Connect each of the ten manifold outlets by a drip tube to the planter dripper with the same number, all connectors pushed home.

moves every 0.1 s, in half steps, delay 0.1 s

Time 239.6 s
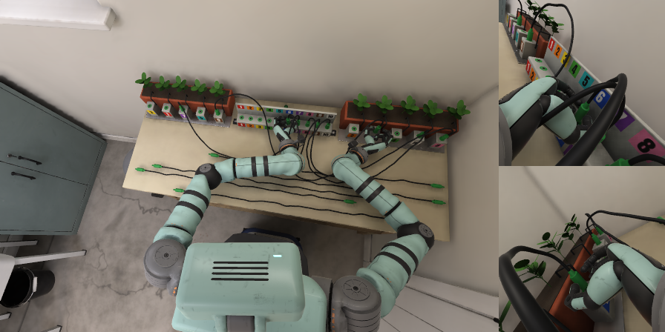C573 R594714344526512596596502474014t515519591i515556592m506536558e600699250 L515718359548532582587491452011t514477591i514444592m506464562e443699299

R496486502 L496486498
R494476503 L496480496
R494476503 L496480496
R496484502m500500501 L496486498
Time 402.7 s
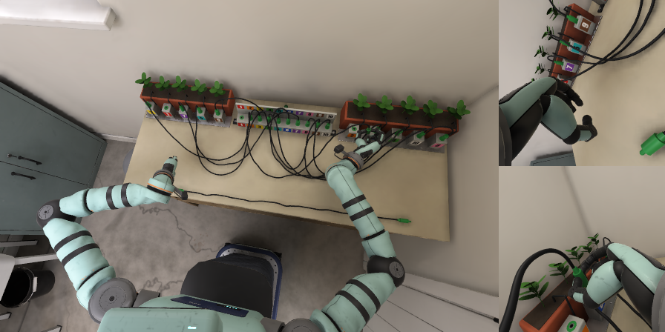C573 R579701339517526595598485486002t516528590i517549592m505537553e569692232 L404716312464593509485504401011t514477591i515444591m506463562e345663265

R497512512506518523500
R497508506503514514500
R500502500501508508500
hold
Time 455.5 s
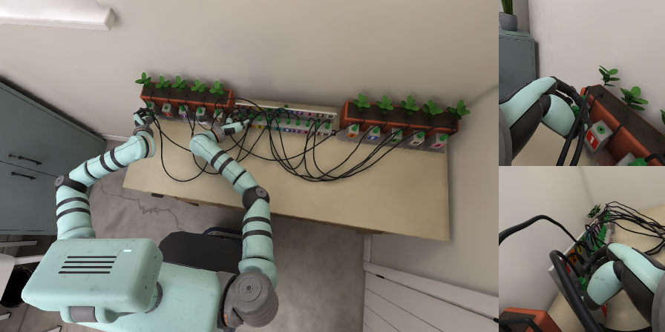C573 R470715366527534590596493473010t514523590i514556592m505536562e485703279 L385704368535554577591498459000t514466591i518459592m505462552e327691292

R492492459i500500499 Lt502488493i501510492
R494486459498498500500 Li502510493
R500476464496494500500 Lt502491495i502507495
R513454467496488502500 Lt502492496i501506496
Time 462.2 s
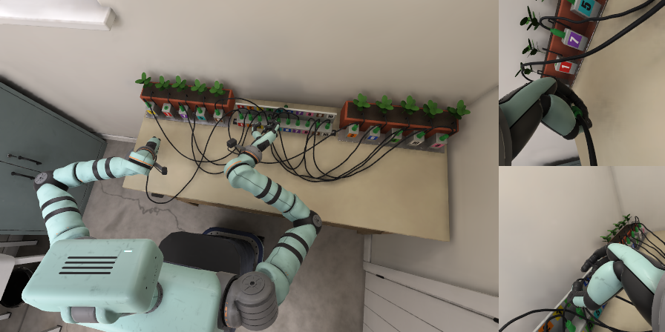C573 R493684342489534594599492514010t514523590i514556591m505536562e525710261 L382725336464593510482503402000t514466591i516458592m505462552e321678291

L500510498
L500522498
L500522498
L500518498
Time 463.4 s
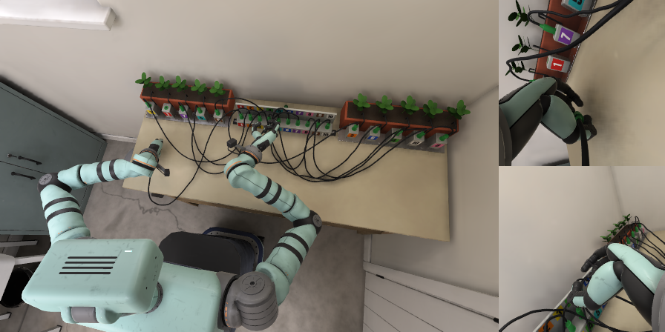C573 R493684342489534594599492514010t514523590i514556591m505536562e525710261 L382731336464593510482503402014t514480591i514443592m505463559e321682291

L502492500t499505499i499495500m500500503
L502490502t499508499i499490499
L502486504t499512504i499485504
L502486504t499514508i499485508
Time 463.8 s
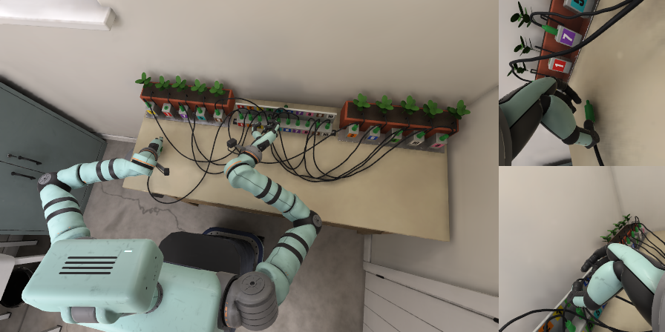C573 R493684342489534594599492514010t514523590i514556591m505536562e525710261 L382729337464593510482503402027t513488591i513433592m505463563e321681291

L502486504
L502486504
L502486504
L502486502
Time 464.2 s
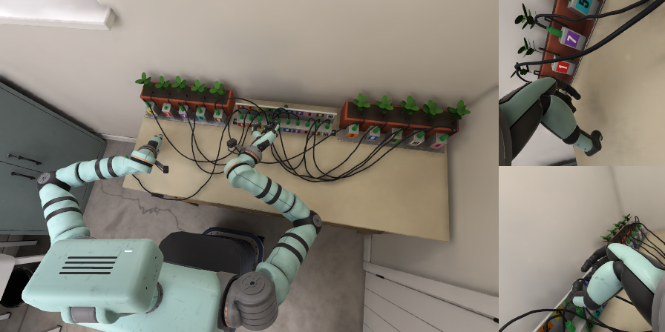C573 R493684342489534594599492514010t514523590i514556591m505536562e525710261 L382727339464593510482503402042t513498598i513423600m505463563e321680292

L500488500
L500492498
hold
hold
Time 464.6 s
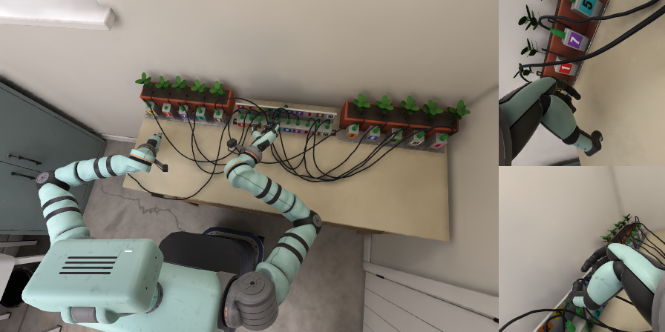C573 R493684342489534594599492514010t514523590i514556591m505536562e525710261 L382726339464593510482503402042t513498599i513423600m505463563e321679292

hold
hold
L500496498
L496492496498498502500t500494494i500506493
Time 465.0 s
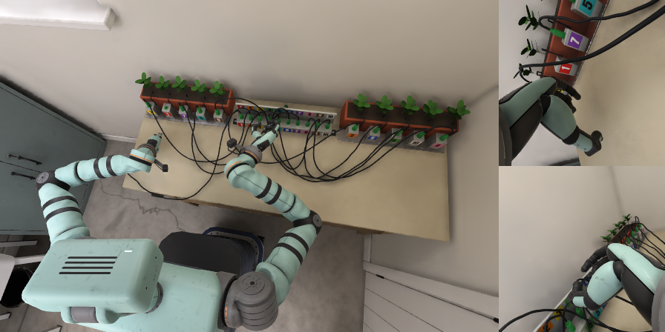C573 R493684342489534594599492514010t514523590i514556591m505536562e525710261 L382726339464593510482503402042t513498599i513423600m505463563e321679292

L491484489493498505500t501488492i501511492
L482474480487496507500t501488493i501511493
L475464473481494510500t501491496i501510497
L471458471479494512500t500495498i500506499
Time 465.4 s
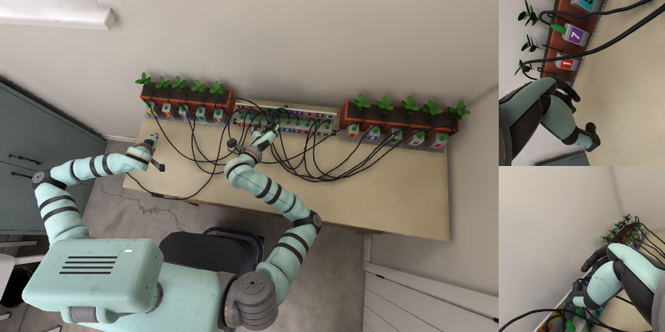C573 R493684342489534594599492514010t514523590i514556591m505536562e525710261 L378721335459591500485493401024t514486591i514436592m505463563e320674292

L469456471477494512500t500496500i500505500
L471460471477494512500t500498500i500503500
L476466476481496510500
L484474482487496507500t500498500
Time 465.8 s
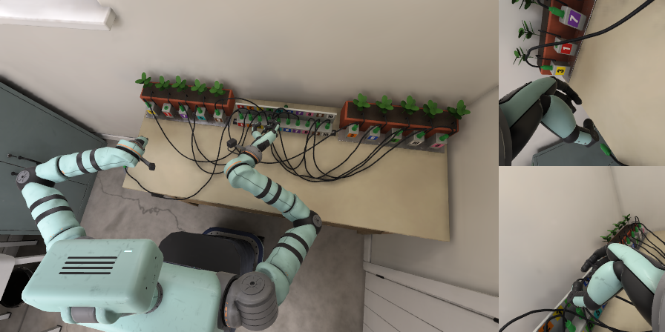C573 R493684342489534594599492514010t514523590i514556591m505536562e525710260 L372713329452587484490477403018t514483591i514441592m505463563e318665291

L489482489491498505500t500500499i500501500
L495490493t500496499i501506498m500500498
L498494496498498502500t500499500i500501500m499500500
Lt501494499i501505498m500500499
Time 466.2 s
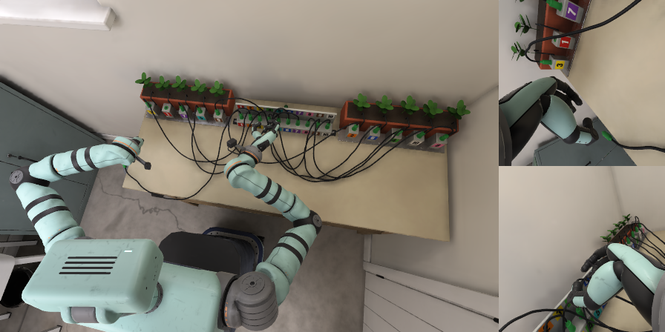C573 R493684342489534594599492514010t514523590i514556591m505536562e525710261 L370711327451585480492473404013t514480590i515444591m505463561e318662291

L500496498500500500500t500500501i499497501m500500501
hold
hold
L490496503503500490500t500501500i500501500
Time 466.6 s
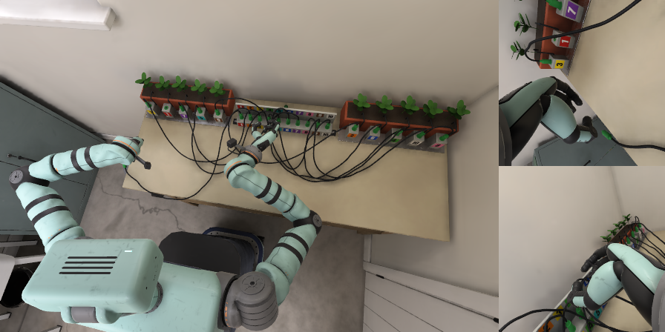C573 R493684342489534594599492514010t514523590i514556591m505536562e525710261 L370711327451585480492473404014t514479591i514442592m505463562e318662291

L475498512506500482500t501496499i501505499m500500499
L458504522514502479500t500498500i500502500m500500501
L445512529520506480500t501496499i501503499m500500499
L439518526524512482500t501491497i501507497m500500498
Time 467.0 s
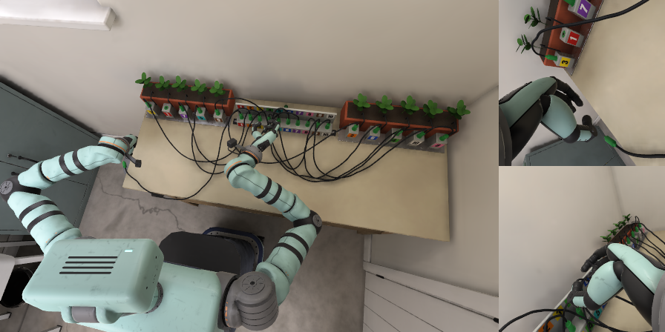C573 R493684342489534594599492514010t514523590i514556591m505536562e525710260 L362713333463592489487483402010t514477590i515445591m505464562e308663280

L440520520525516486500t500500499i500502500m500499500
L443520510525518490500t500502501i500498501m500500501
L449518503521520490500i499496502
L456516496519522490500
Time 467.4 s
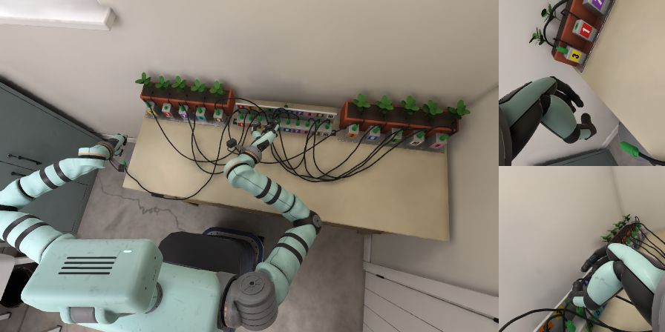C573 R493684342489534594599492514010t514523590i514556591m505536562e525710260 L349718337471595510473502404009t515476590i515445591m505463562e300657264

L459514488517524490500
L466512483513528489500i500499500
L470512479509532489500
L476512476505534488500
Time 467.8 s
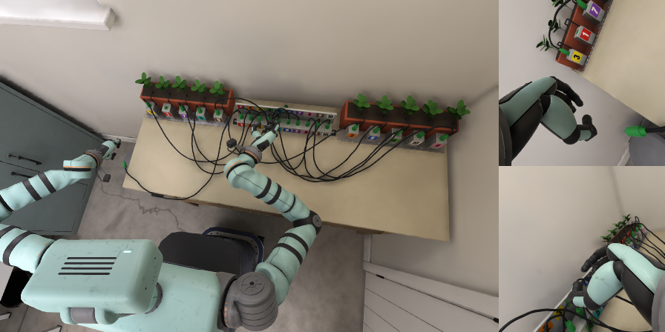C573 R493684341489534594599492514010t514523590i514556591m505536562e525710260 L341722334482595524454514412010t515477591i514444592m505464562e299644253

L483512472503536486500
L487514473498538484500
L493518471492540483500
L498518476490538483500
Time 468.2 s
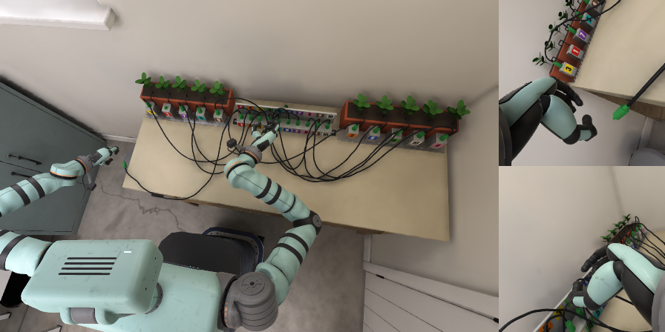C573 R493684342489534594599492514010t514523590i514556591m505536562e525710261 L338726329500597526433519429010t515477591i515444591m505464562e300640251

L502518482490534483500
L503514488489526487500
L505508492491516491500
L503502492494508495500
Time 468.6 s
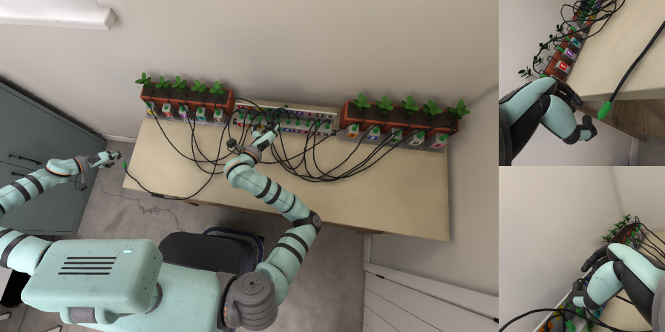C573 R493684342489534593599492514010t514523590i514556591m505536562e525710261 L339730327514598517422521442010t515477591i515444591m505464562e298645253

hold
hold
L502496498
hold
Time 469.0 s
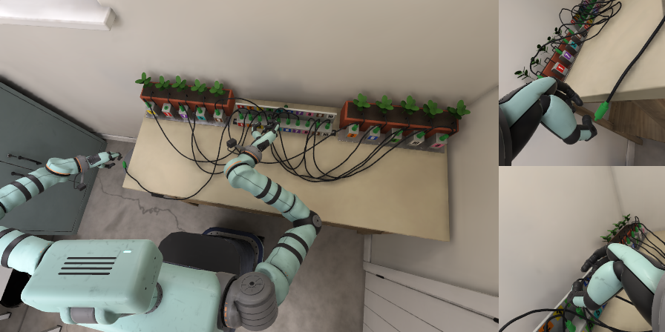C573 R493684342489534594599492514010t514523590i514556591m505536562e525710260 L339730326515598516421521442010t515477591i515444591m505464562e298646253

hold
L511516493502498500500t500502500i500499500
L521536490504496500500
L519536490
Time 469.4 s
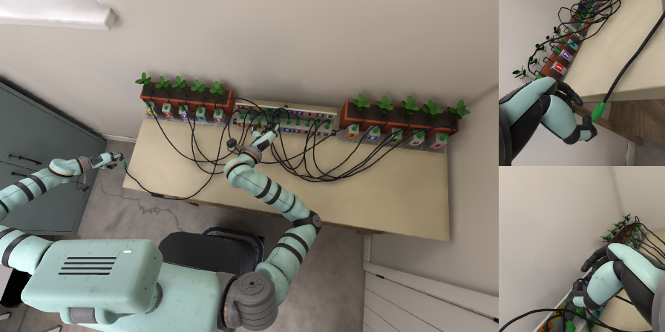C573 R493684342489534594599492514010t514523590i514556591m505536562e525710261 L340733326514598517422522442011t515478591i515444592m505464562e298647253

L513526491
L509514493
L505504494
L502500496
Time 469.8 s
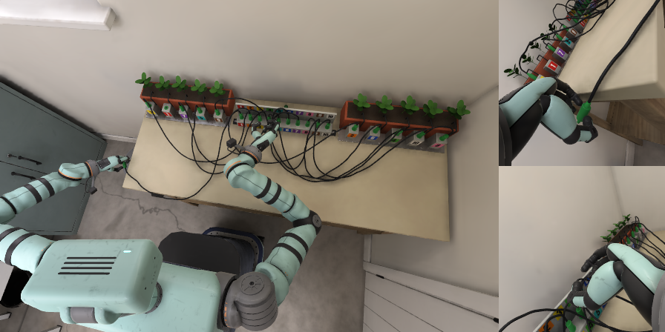C573 R493684342489534594599492514010t514523590i514556591m505536562e525710261 L343738325514597518422522441012t514479591i514443591m505464562e297653254

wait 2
Li500499501
Li500498501
L503498494
L505500492t500497500i500502500
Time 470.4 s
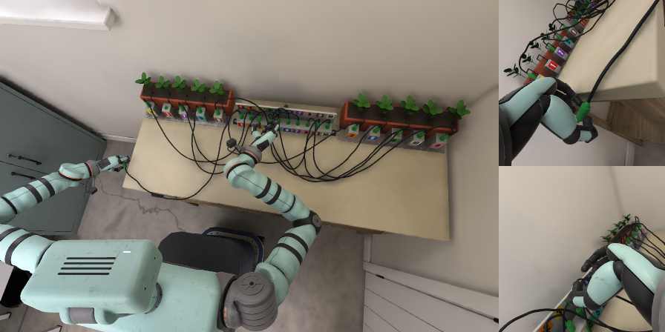C573 R493684342489534594599492514010t514523590i514556591m505536562e525710260 L343738325515597518422522441012t514479591i514443592m505464562e297653254

Lt500495500i500505500
L505498492i501505500
Li501505500
Lt500498500i501505500
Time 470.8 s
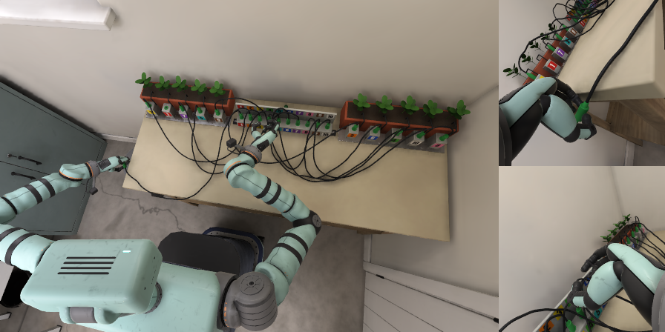C573 R493684342489534593599492514010t514523590i514556591m505536562e525710260 L343739325515597518422522441005t515474591i515448591m505464562e297653254

Li501505500
Lt500500499i500502499
Lt501494496i501506496m500500498
Lt501489493i502510493m500500497
